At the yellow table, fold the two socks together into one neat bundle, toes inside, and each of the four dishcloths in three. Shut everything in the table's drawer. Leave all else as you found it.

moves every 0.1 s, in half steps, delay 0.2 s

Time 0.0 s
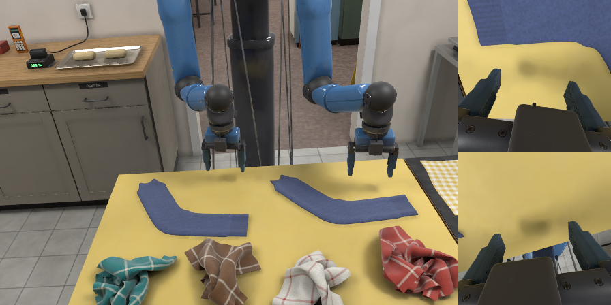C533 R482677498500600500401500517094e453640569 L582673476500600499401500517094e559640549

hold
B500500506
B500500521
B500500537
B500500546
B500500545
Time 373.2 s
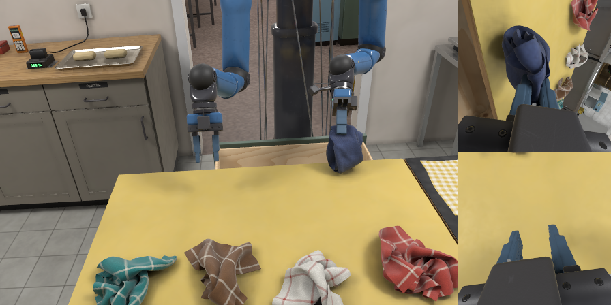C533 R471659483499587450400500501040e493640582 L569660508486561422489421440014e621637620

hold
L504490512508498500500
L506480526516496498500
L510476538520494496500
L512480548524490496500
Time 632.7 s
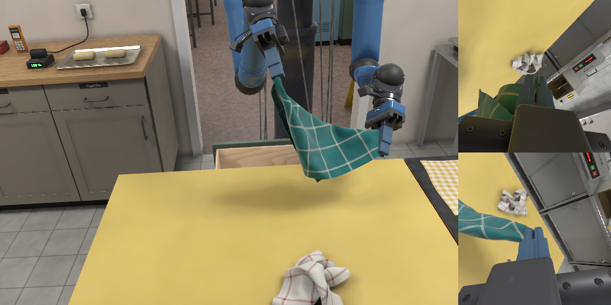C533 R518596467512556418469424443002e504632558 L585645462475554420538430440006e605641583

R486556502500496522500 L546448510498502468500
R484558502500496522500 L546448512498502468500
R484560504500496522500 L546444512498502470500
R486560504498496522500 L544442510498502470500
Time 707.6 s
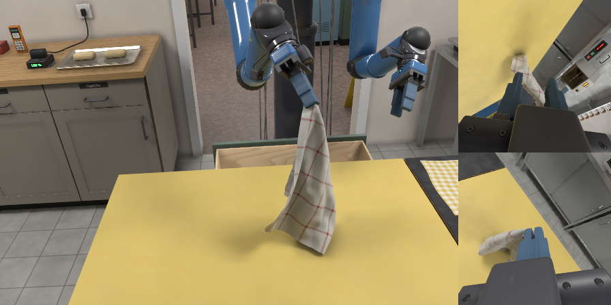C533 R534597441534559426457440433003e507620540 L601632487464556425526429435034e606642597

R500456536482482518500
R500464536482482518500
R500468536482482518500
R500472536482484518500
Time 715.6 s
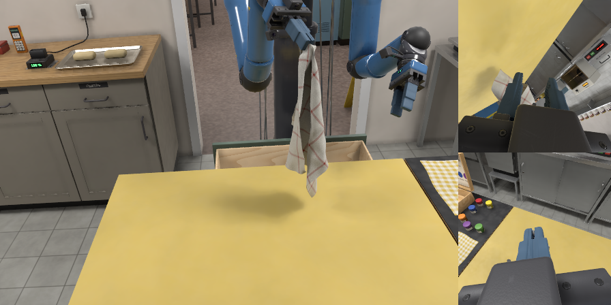C533 R535575465535543417412483455003e509624545 L601632487464556425526429435034e606642597

R500500498512518472500
R500500498512518472500
R500498500512516472500
R500498500512516472500
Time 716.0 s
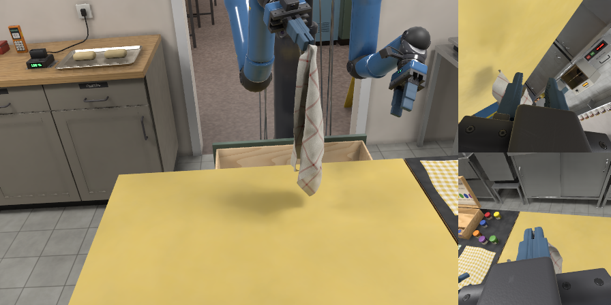C533 R535575465533543416406507467003e509624545 L601632487464556425526429435034e606642597

R500500500512518472500
R500500500512518472500
R500498498510516474500
R500498498508512478500
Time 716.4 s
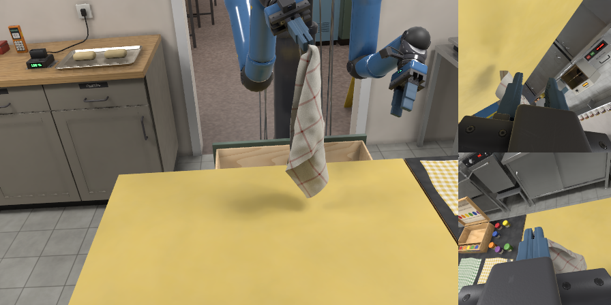C533 R535575465531543416407531481003e510624545 L601632487464556425526429435034e606642597

R500500500506508484500
hold
R498500500500502498500
R498500500500502500500
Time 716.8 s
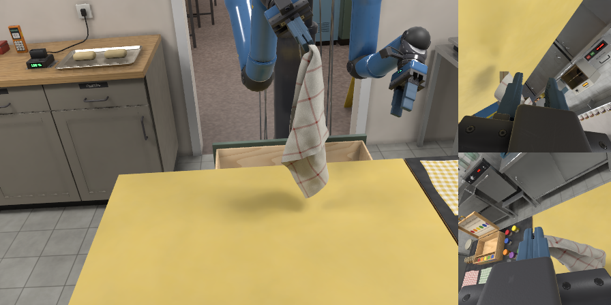C533 R536575465531544415412547492003e510623545 L601632487464556425526429435034e606642597

hold
hold
hold
hold
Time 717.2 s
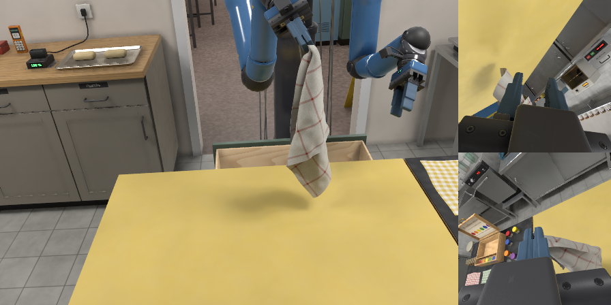C533 R535575465530544415412548494003e511623545 L601632487464556425526429435034e606642597

hold
hold
hold
hold
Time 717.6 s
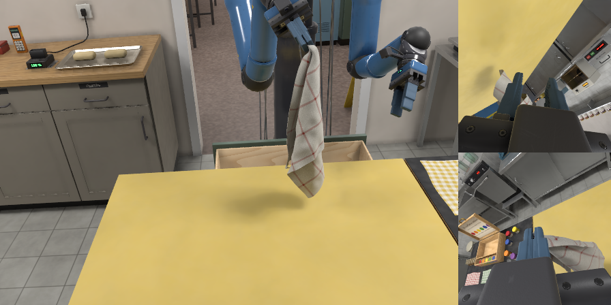C533 R535575465530544415412547494003e511623545 L601632487464556425526429435034e606642597

hold
hold
hold
hold
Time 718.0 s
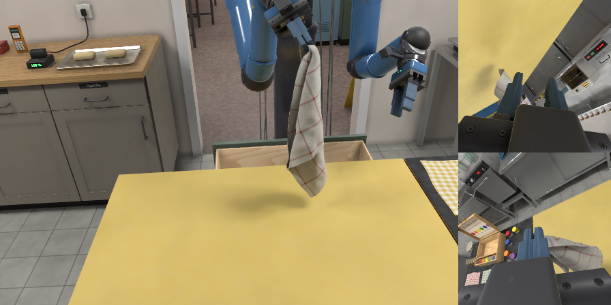C533 R535575465530544415412547493003e511623545 L601632487464556425526429435034e606642597

hold
hold
hold
hold
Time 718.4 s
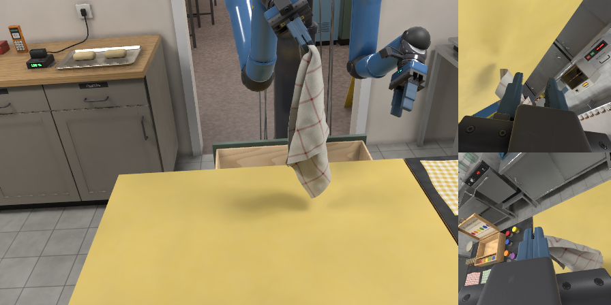C533 R535575465530544415412547493003e511623545 L601632487464556425526429435034e606642597

hold
hold
hold
hold
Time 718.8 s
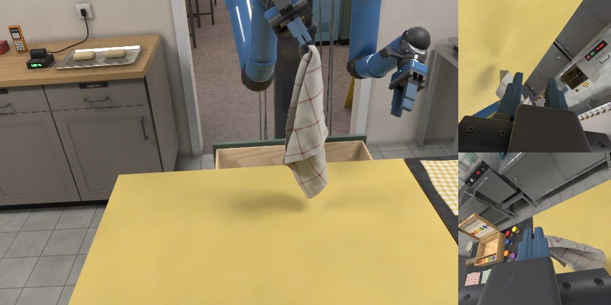C533 R535575465530544415412547493003e511623545 L601632487464556425526429435034e606642597

hold
hold
hold
hold
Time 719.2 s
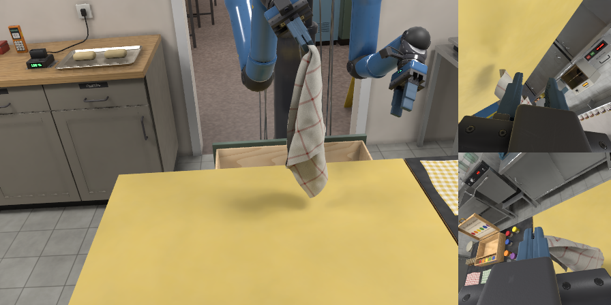C533 R535575465530544415412547493003e511623545 L601632487464556425526429435034e606642597

hold
hold
hold
hold
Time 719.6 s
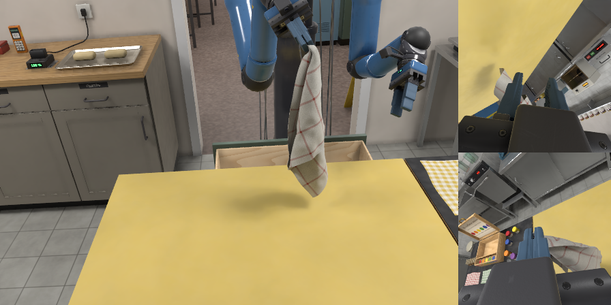C533 R535575465530544415412547493003e511623545 L601632487464556425526429435034e606642597

hold
hold
hold
hold
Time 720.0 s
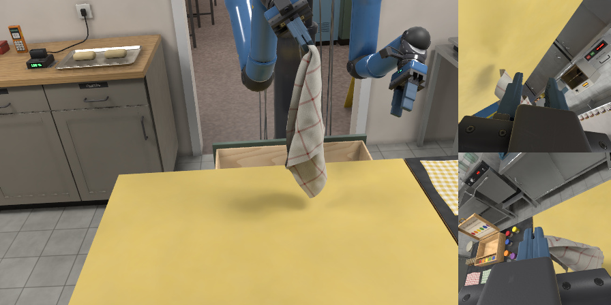C533 R535575465530544415412547493003e511623545 L601632487464556425526429435034e606642597

hold
hold
hold
hold
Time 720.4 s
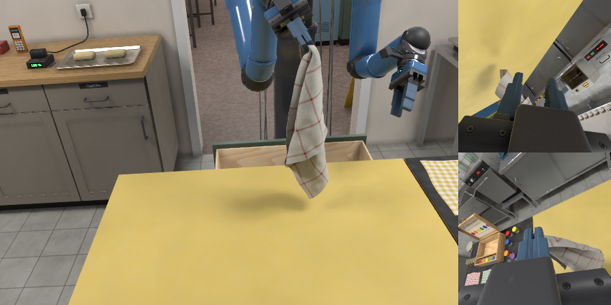C533 R535575465530544415412547493003e511623545 L601632487464556425526429435034e606642597

hold
L490498500502500506500
L480498498504498514500
L470498496504496522500
